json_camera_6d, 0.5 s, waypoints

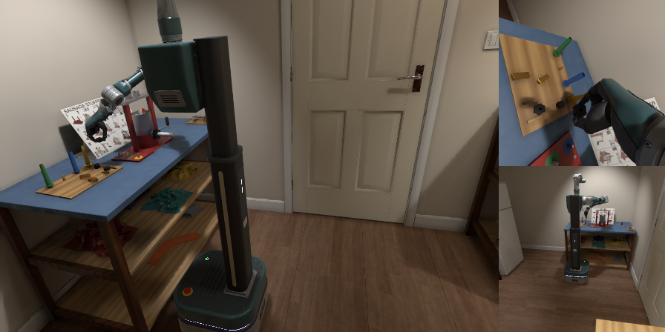R -703 -126 1394, -2 81 59, -95 18 -27, 12, tips 15 28 124, 15 66 125, 7 45 63, -10 42 56, -22 42 51. Base. Camera 1349, -7 -90 -43
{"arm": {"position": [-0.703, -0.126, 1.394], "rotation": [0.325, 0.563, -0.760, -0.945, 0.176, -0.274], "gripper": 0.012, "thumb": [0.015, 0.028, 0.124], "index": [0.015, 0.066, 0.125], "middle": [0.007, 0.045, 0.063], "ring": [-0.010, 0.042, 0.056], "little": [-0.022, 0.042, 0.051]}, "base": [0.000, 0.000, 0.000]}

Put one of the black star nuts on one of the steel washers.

{"arm": {"position": [-0.667, -0.189, 1.399], "rotation": [0.789, 0.400, -0.465, -0.613, 0.478, -0.629], "gripper": 0.000, "thumb": [0.016, 0.045, 0.119], "index": [0.017, 0.051, 0.120], "middle": [0.007, 0.044, 0.063], "ring": [-0.010, 0.042, 0.056], "little": [-0.021, 0.041, 0.052]}, "base": [0.000, 0.000, 0.000]}
